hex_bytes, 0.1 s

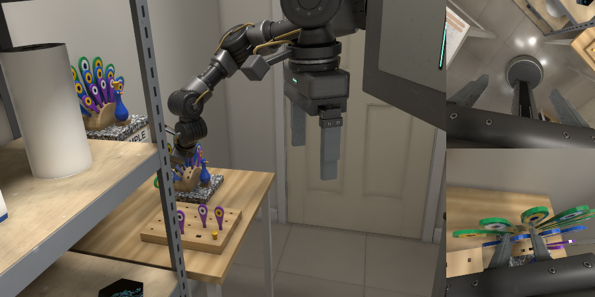R -202 510 1172, -39 70 60, 29 -53 80, 32. L 109 223 505, 0 100 0, -14 0 99, 110. Base. Camera 663, -3 38 92, 100 8 0

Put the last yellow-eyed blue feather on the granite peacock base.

7FD7FD805800800800FF7800800800800800800000800800800
